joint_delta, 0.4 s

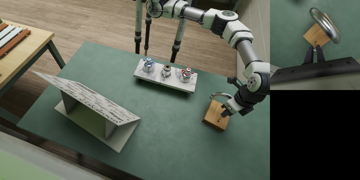R joints -77 96 87 63 86 95 146, 700 453 116, 1 -1 -100, -73 69 -1, 12. Torso joints 588. Base. Camera 1085 178 719, -51 -19 -84, -35 94 0

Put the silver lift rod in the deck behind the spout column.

R431537456691455532431488 B500500500
